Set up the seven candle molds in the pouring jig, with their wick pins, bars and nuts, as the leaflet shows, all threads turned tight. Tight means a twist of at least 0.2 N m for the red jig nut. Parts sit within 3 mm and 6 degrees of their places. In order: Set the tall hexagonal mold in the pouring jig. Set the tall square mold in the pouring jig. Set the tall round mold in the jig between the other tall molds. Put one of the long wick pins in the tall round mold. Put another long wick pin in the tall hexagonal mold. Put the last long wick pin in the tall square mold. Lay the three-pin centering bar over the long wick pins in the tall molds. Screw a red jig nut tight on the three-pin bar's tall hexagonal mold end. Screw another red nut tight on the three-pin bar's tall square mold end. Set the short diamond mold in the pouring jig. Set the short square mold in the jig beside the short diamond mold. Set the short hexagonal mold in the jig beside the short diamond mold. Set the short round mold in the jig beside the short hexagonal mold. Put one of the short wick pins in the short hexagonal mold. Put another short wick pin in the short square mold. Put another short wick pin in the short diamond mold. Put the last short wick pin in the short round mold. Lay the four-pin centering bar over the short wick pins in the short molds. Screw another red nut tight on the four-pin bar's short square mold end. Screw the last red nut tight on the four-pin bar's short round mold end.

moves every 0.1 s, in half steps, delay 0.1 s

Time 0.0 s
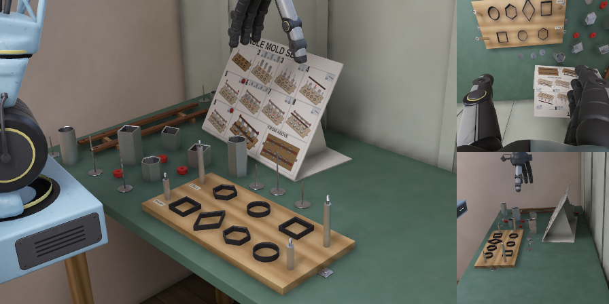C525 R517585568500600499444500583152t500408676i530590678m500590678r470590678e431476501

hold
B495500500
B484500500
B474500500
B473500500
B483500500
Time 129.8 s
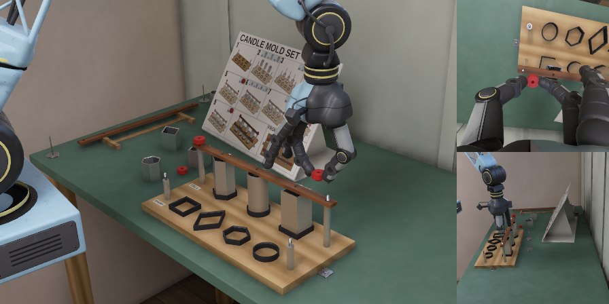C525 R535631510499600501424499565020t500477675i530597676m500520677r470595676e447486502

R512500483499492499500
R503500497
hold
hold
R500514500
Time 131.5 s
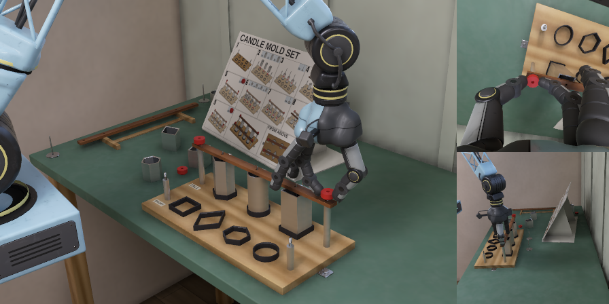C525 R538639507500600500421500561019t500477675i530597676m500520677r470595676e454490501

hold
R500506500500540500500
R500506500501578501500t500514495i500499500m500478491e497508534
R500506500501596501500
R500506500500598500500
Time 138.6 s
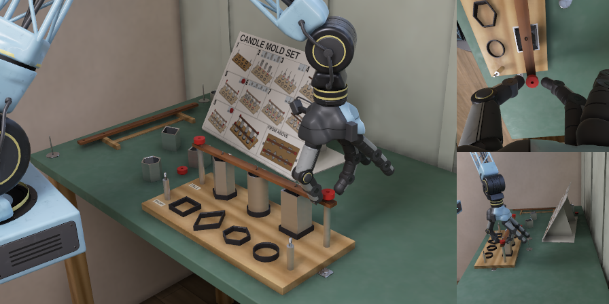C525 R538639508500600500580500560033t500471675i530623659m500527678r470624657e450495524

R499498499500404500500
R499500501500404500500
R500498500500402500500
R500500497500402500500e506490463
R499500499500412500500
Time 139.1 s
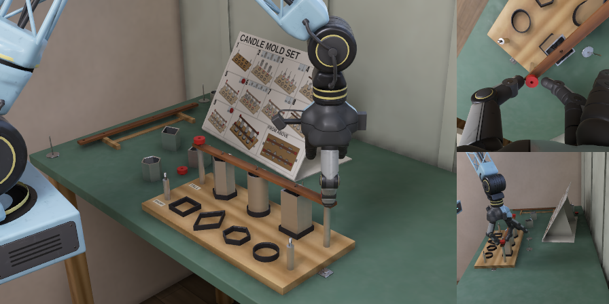C525 R538639508500600500503500600033t500471675i530623659m500527678r470624657e452492512

R499500501500446500500
hold
hold
hold
R499498499501504499500t500501500m500499500
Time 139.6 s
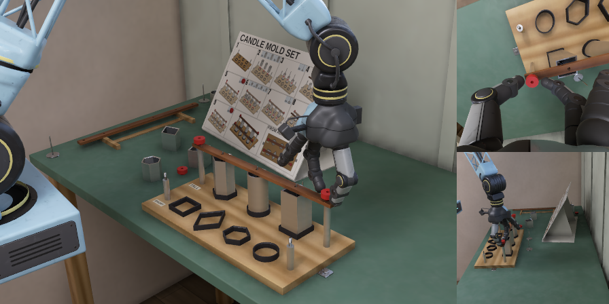C525 R537639508500600500462500592033t500471675i530623659m500527678r470624657e453491508

Rt500504500m500496500
R500500500500506500500
R501500499500506500500t500504501m500496501
R500500500500506500500t500504501m500496501
R500500500500506500500t500501500m500499500
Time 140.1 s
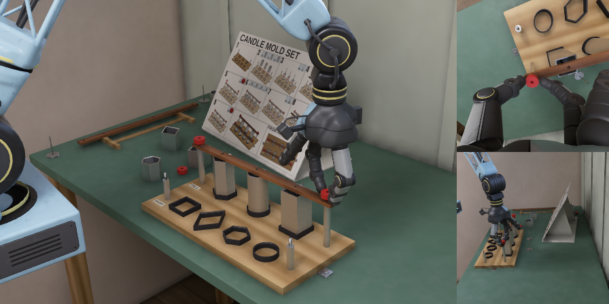C525 R537639508500600500465500594026t500474676i530623659m500523678r470624657e452491508

R500500500500506500500t500505498i500500499m500492497r500498502
R500500500500512500500t500511496i500497503m500484494r500493506
R500500500500542500500t500514495i500493506m500480492
R501500501500576500500i500492506m500480492r500492506
R501500501500596500500t500514495i500492506m500480492r500492506e492510544
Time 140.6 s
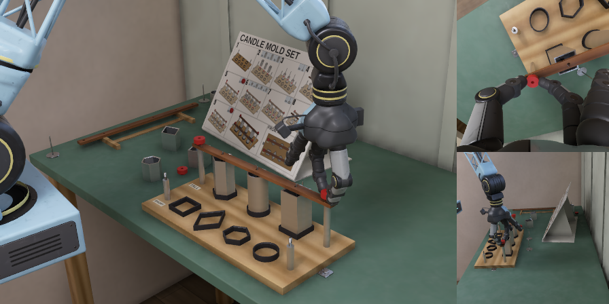C525 R537639507500600500481500598020t500477675i530619662m500520677r470619662e452491509

R500498500501600501500t500513496i500493505m500481493r500492506
R500500500501600501500i500493505r500492505
R500500500500602500500t500512496i500494504m500482493r500492505e494516548
R500500500500602500500m500482493r500492505
R501500501500602500500t500511496i500499500m500483494r500492505
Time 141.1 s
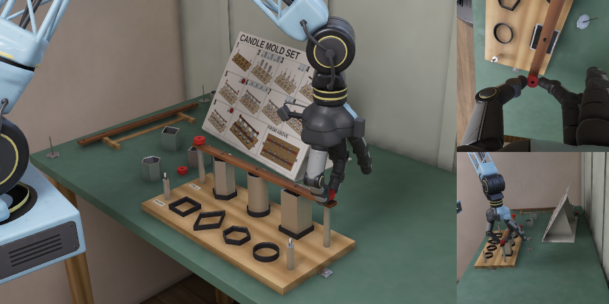C525 R538639507500600500565500576020t500477676i530608671m500520678r470607670e450494520

R501500499501600501500t500510496i500499500m500484494r500494503e495522552
R501500499501600501500i500498501m500485494r500497501
R500500500499600501500t500510497i500495503m500485495r500498500
R501500499499600501500i500495503r500497501
R500500500500598500500t500511496m500485494r500496502e495530552
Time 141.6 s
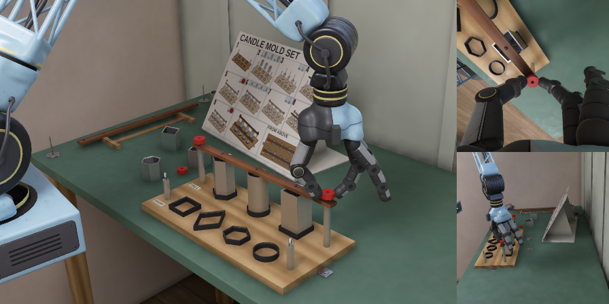C525 R538639507500600500600500493020t500477676i530604673m500520678r470599674e449500533

R500500500500596500500
R500500500501596501500
R500500500501596501500t500510497m500486495e498536549
R499500499500596500500
R499500499500596500500m500485495e495542552
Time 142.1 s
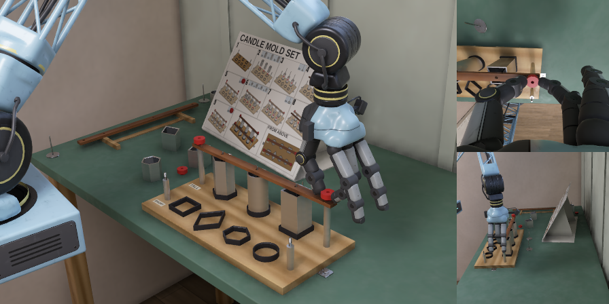C525 R538639507500600500557500418020t500477676i530600674m500520678r470595676e448508547

R499500499500596500500
R500500500501596501500
R500500500501594501500m500487495e499542542
R500500500501592501500t500509497m500488496
R499500501500592500500t500508497m500489496e499546542
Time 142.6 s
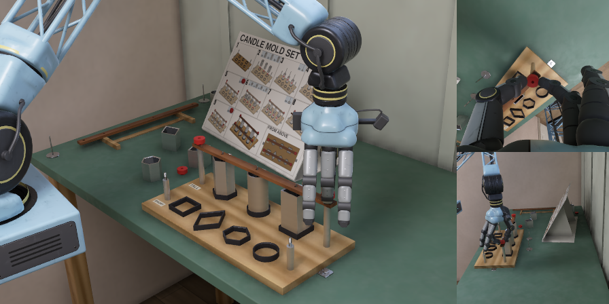C525 R537639507500600500473500404020t500477676i530600674m500520678r470595676e447519559

R500500500500592500500
R500500500500592500500m500489496
R500500500501590501500e501544533
R500500500501588501500
R499500501500588500500e502546528
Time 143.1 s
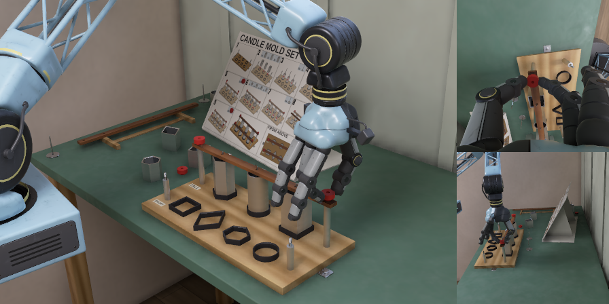C525 R537639507500600500410500456020t500477676i530600674m500520678r470595676e447530569

R499500501500578500500
R499500501500546500500t500509497m500487495
hold
Rm500487495
Rm500486495
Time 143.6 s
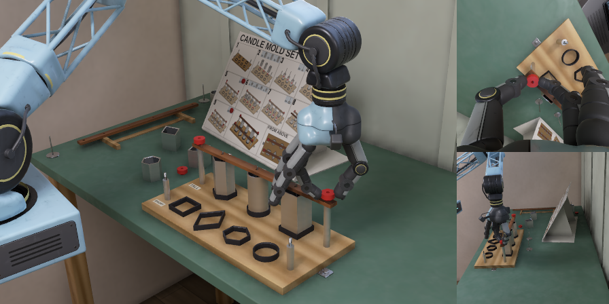C525 R537639507500600500400500508020t500477676i530600674m500520678r470595676e447538573

Rt500506498m500491497
R500500500500496500500t500502500m500498500
R500500500500494500500t500499500m500501500
R500498500500494500500
R500500500500486500500t500499500m500501500
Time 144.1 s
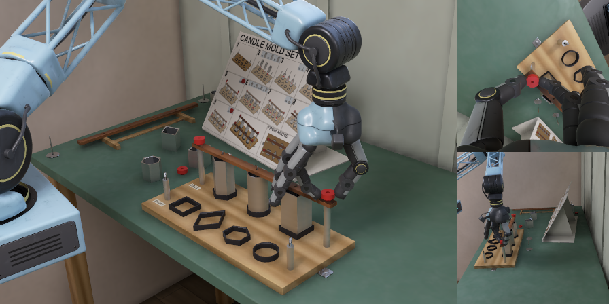C525 R537639507500600500400500505023t500475676i530600674m500521678r470595676e447537573

R499500499500454500500t500499500e500482489
R499500499500424500500t500496500m500504500
R500498497500412500500t500495500
R500498500500410500500t500495499e499458470
R500498500499410499500t500499500i500509494m500502500r500511494
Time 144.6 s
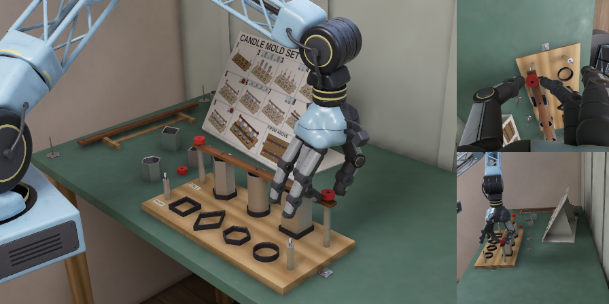C525 R537639507500600500412500452031t500471676i530600674m500525678r470595676e447530569

R500500500499410499500i500514491r500517491
R501498499500410500500t500501500i500519487r500520488e499458465
R501498499500410500500i500515489r500516489
R500500500500408500500i500510492r500512491e499460462
R499498499499406499500r500509493
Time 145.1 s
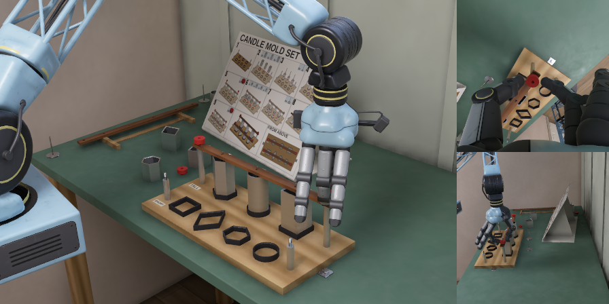C525 R537639507500600500477500403032t500471676i530620661m500526678r470617663e447520560

R500500500499406499500i500503497e501460458
R501500501500406500500i500502498r500502498
R501500501500406500500e505462453
R501498499501404499500r500502498
R500498500500402500500r500503497e503466452
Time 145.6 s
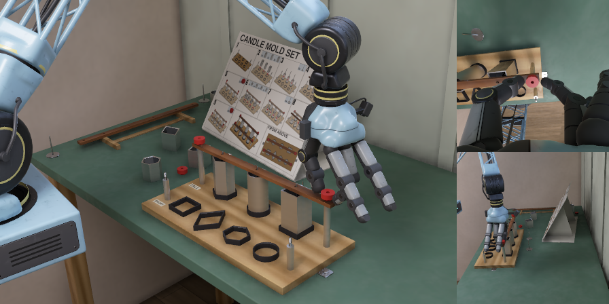C525 R538639507500600500560500420032t500471676i530624657m500526678r470622659e448509548

R500498500500402500500
R499500501500404500500
R500498500500404500500r500504496e502472453
R500498500499402499500
R500500500499402499500
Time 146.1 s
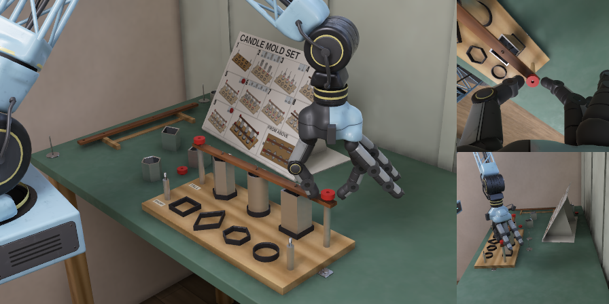C525 R538639507500600500600500497032t500471676i530624657m500526678r470622659e449500534

R497500500500404500500e505478453
R500500500500404500500
R500498503500402500500
R500498500500402500500e505484456
R499498499500404500500
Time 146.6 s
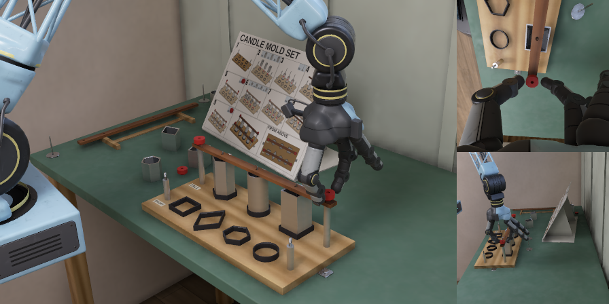C525 R538639508500600500564500577032t500471676i530624657m500526678r470622659e450495522

R500500500500404500500
R500500500501402499500e506488460
R499500499501402499500
R497500500500406500500
R500498500500436500500
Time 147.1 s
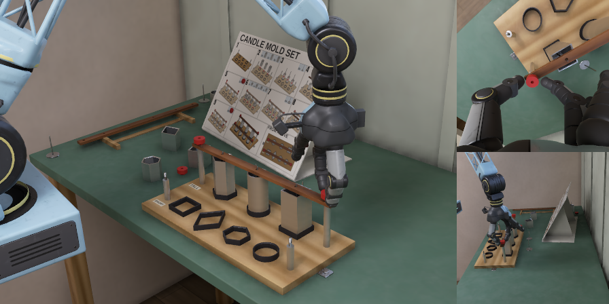C525 R537639508500600500480500598032t500471676i530624657m500526678r470622659e452491511

R501498499500474500500
R500500500500496500500
hold
Rt500501500m500499500r500503497
R500500500500502500500t500505500m500495500
R500502500500504500500
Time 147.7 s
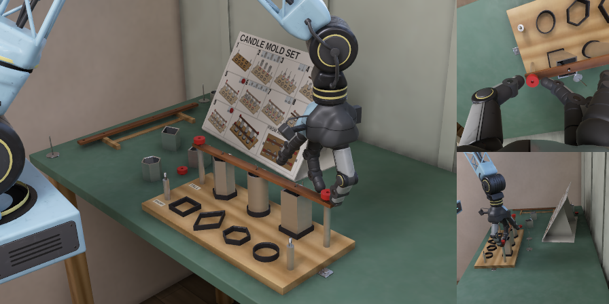C525 R537639507500600500460500592032t500471676i530624657m500526678r470622660e452491507

R500502500500506500500t500505500m500495500r500503497
R500500500500506500500t500501500m500499500
R499500501500506500500t500506498i500497502m500491497r500502498
R499500501500506500500t500512496i500493506m500482493r500499501
R500500500500506500500t500515494i500492506m500477490r500495504
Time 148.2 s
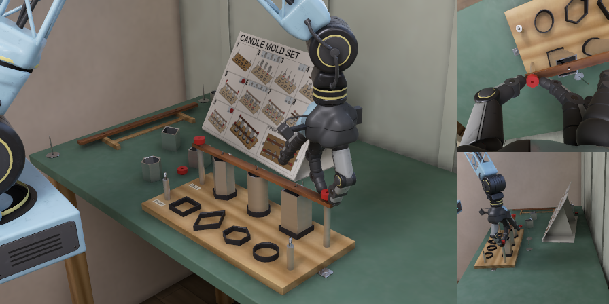C525 R537639508500600500464500593024t500475676i530624658m500522678r470620661e452491508

R500500500500508500500i500492506r500493506
R500500500500536500500t500516494i500492506m500478491r500492506
R500498500500572500500i500492505m500477490r500493505
R500498500500594500500i500492505e491510542
R500500500500600500500i500492505r500499501
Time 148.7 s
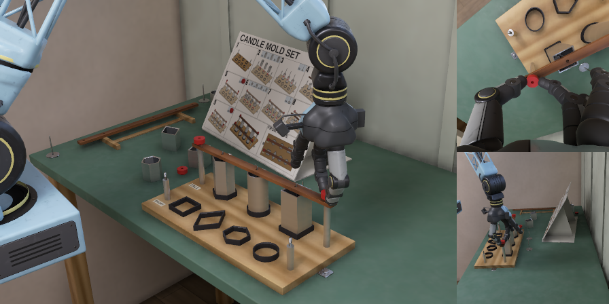C525 R537639507500600500492500600020t500476675i530611667m500520677r470610669e452492511

R500500500500602500500i500492505
R500498500500600500500i500492504m500477491e494514545
R500498500500600500500i500492504
R500500500501600501500i500493504
R501500499501600501500e495520549
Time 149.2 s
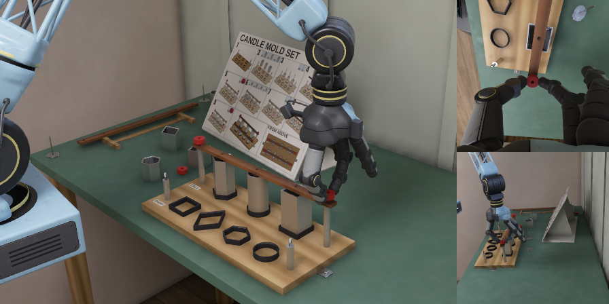C525 R538639507500600500575500566020t500477675i530599674m500520677r470608670e450495523

R501500499500600500500
R500498500500600500500t500514495m500479491
R500500500500600500500e494528554
R500500500501600501500m500480492
R500500500501598501500
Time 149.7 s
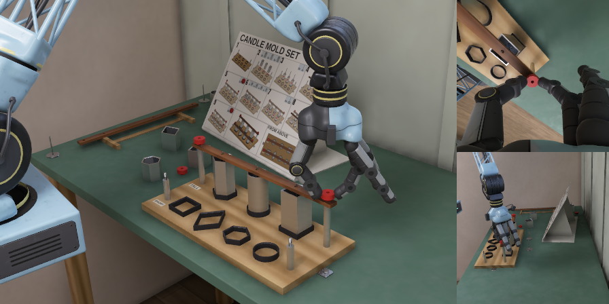C525 R538639507500600500598500480020t500477675i530595677m500520677r470608670e449501536

R499500499501596501500t500513495e495534552
R499500499499596501500
R500500500499596501500m500481493
R499500499500594500500t500513496e497538548
R499500499500594500500
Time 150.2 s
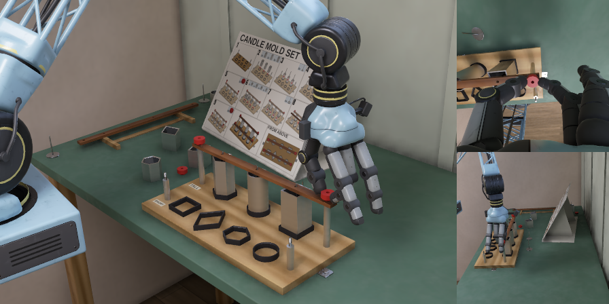C525 R538639507500600500546500411020t500477675i530595677m500520677r470608670e448510549

R500500500500594500500e498542547
R500500500501594501500
R497500500501592501500t500511496m500483493e501544541
R499500501501590501500m500484494
R500500500500590500500t500510496e500546540
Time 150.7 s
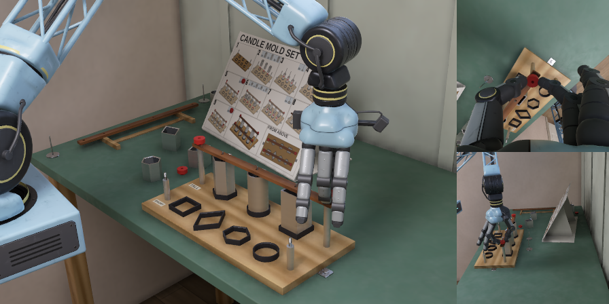C525 R537639507500600500462500407020t500477676i530595677m500520678r470608670e447521561

R500500500500592500500
R499500501500592500500m500485494
R500500500501590501500e501542530
R500500500501588501500
R499500501500574500500t500511496m500483494e501538524
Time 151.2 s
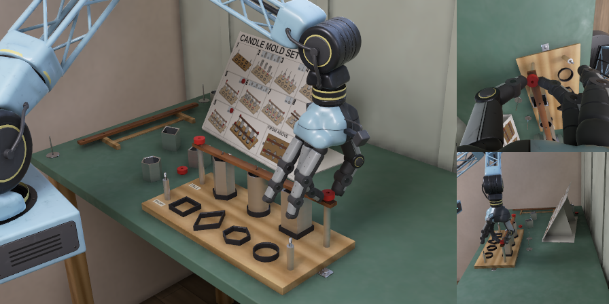C525 R537639507500600500406500466020t500476675i530595677m500520678r470608670e447532570

R499500501500542500500
Rt500512496m500483493
hold
hold
R500500500500496500500t500507498m500490497
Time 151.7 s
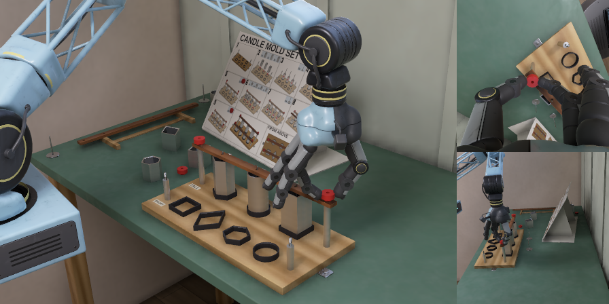C525 R537639507500600500400500500020t500476675i530595677m500519677r470608670e447537573

R500498500500494500500t500501500m500498500
R500498500500494500500t500499500m500501500
R500500500500490500500
R499500499500460500500t500499499m500500499
R499498499500428500500m500501500e499466479
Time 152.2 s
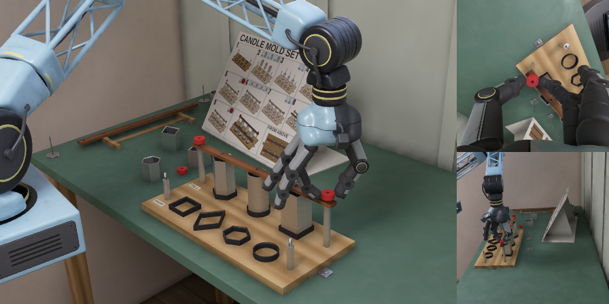C525 R537639507500600500400500495024t500475676i530595677m500521678r470608670e447536573

R500498497500412500500t500497500m500503500
R501500499500410500500t500497500m500504500e498460472
R500498500501410499500m500502500
R500498500499410499500t500499500i500515492m500502500r500508494e498458469
R500498500499410499500i500518490m500502500
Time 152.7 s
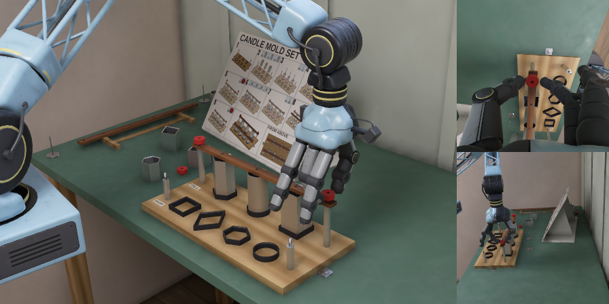C525 R537639507500600500430500428030t500471676i530595677m500525678r470608670e447526565

R500500500499410499500i500517490r500509493e499460465
R500500497500408500500i500514490r500510492
R501498499500408500500i500512491r500508493e502460459
R501498501500406500500i500509492r500506495
R500500500500406500500i500506495
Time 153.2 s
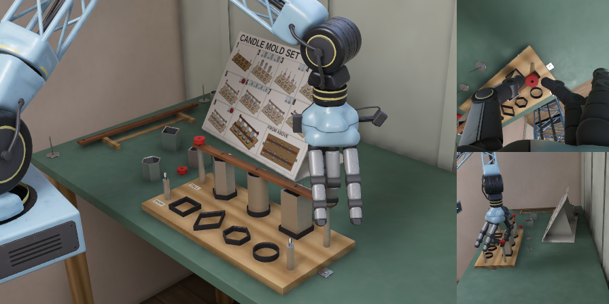C525 R537639507500600500507500400033t500471676i530619662m500527678r470622659e447515555

R500500500500406500500r500503497e501464455
R501498499500406497500
R500498503500404497500
R500498500500402500500r500503497e503468452
R500500500500402500500
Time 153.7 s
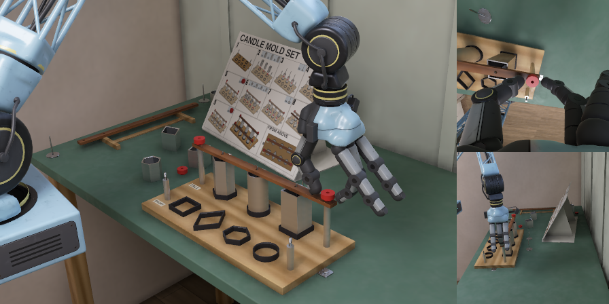C525 R538639507501600500581500442033t500471676i530625657m500527678r470622660e448505542

R500500503500402500500
R499498499499404499500e503474455
R500498497499404499500
R499500501500402500500
R500500500500402500500
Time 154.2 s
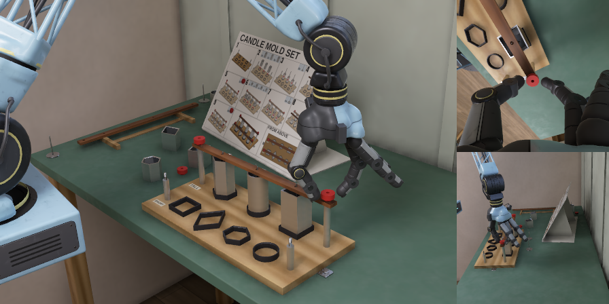C525 R538639507500600500596500528033t500471676i530625657m500527678r470622659e449498529

R500498500500404500500e505484459
R499500501499404499500
R499500501499402499500
R499500499500402500500
R500498500500404500500e506490460
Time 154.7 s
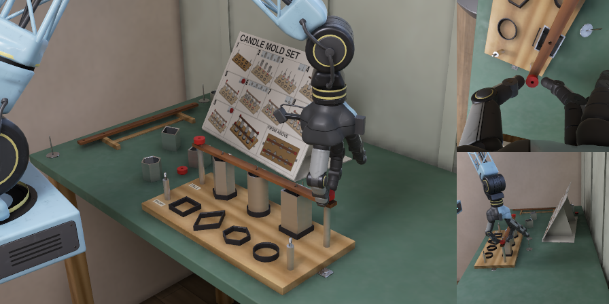C525 R537639508500600500538500593033t500471676i530625657m500527678r470622659e451493517

R500500500500404500500
R500500500500428500500
R501500499500466500500
hold
R499500501
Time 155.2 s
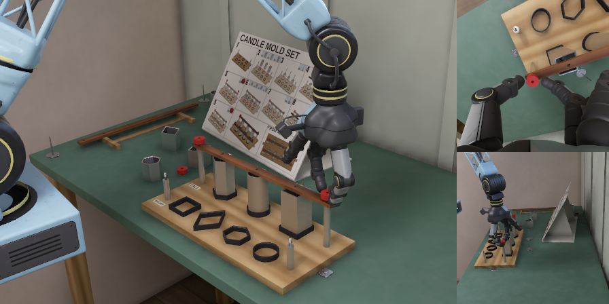C525 R537639507500600500470500595033t500471676i530625657m500527678r470622659e452491509

Rr500503497
Rt500503500m500497500
R499500501500504500500t500504500m500495500
R499500501500506500500t500504500r500503497
R500500500500506500500t500504500m500495500
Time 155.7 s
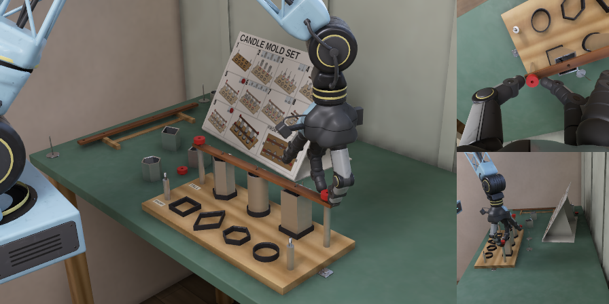C525 R537639508500600500471500596028t500473676i530625657m500525678r470621660e452491509

R500500500500506500500t500502499m500498499
R500500500500506500500t500507498i500497502m500490497r500501499
R499500501500506500500t500512495i500494505m500482492r500498502
R500500500500506500500t500515494i500493506m500478490r500494505
R500500500500528500500i500492506m500479491r500493506
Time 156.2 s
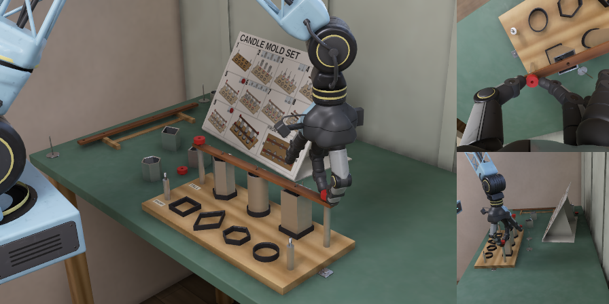C525 R537639508500600500477500597022t500475675i530621660m500520677r470619662e452491510

R500498500500566500500t500516495i500492506m500478492r500492506e494506531
R500498500500592500500i500492506m500478491r500494504
R500500500501598501500t500515495i500492505r500495503
R500500500501598501500i500492505r500496503e494514545
R500500500500600500500i500493504r500494503
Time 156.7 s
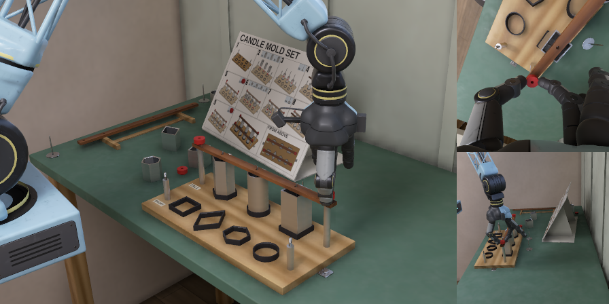C525 R537639508500600500535500594021t500476675i530610669m500520677r470609669e451493516

R500500500500600500500i500492504
R501500499500598500500r500500499e492518547
R501500499500598500500i500494503r500506496
R500500500500598500500i500494503
R499500499501600501500e495524552
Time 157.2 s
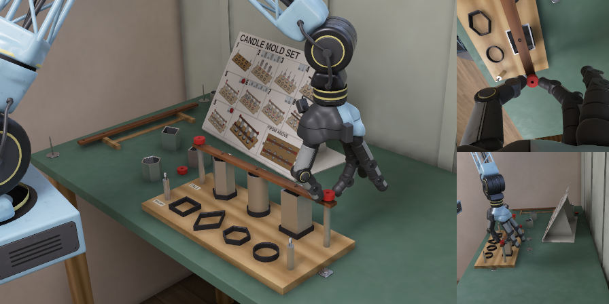C525 R538639508500600500595500530021t500476675i530599674m500520677r470601675e449498529

R499500499501600501500
R499500499500598500500
R499500499500598500500e492532552
R499500499500598500500
R500500500500596500500
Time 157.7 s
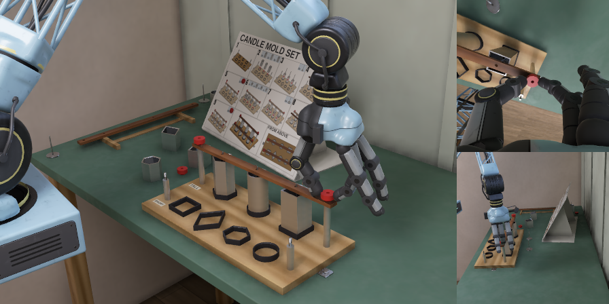C525 R538639507500600500582500443020t500476675i530595677m500520677r470603673e448505542

R499500499501594501500e497538551
R499500499501594501500
R500500500500594500500
R500500500500594500500e498542547
R500500500501592501500
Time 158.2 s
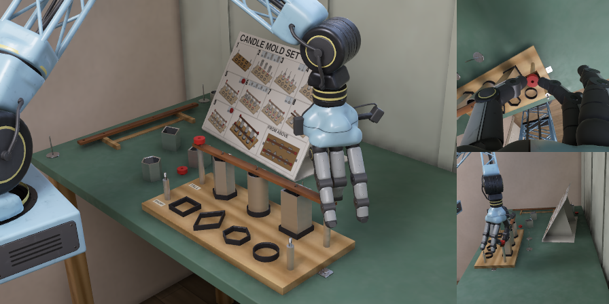C525 R537639507500600500508500400020t500477675i530595677m500520677r470603673e447515555

R500500500501590501500e501544541
R499500499501590501500
R499500501499590501500
R499500501499592501500e500546537
R500500500500592500500
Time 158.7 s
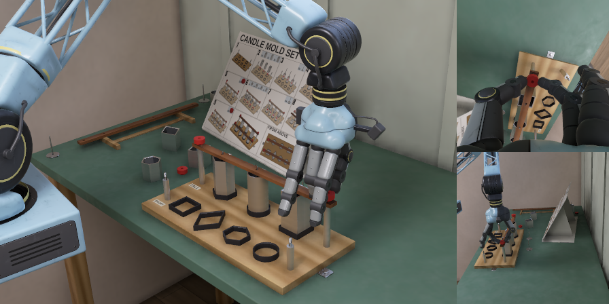C525 R537639507500600500431500427020t500477675i530595677m500520677r470603673e447526565

R500500500501590501500e502546531
R499500499501588501500
R500500500501584501500e503542525
R500500500500556500500
hold
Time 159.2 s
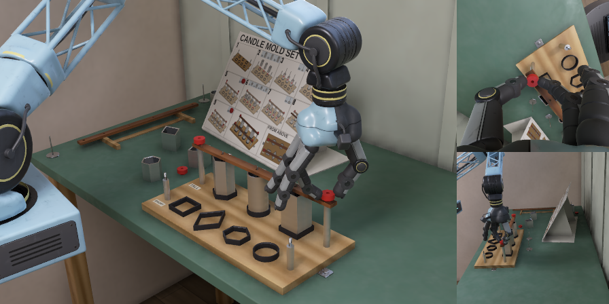C525 R537639507500600500400500501020t500477675i530595677m500520677r470603673e447537573

hold
hold
R499500499500498500500t500508498m500488496r500503498
R499498499500496500500t500501500m500499500r500501500
R500498500500494500500t500499500m500501500
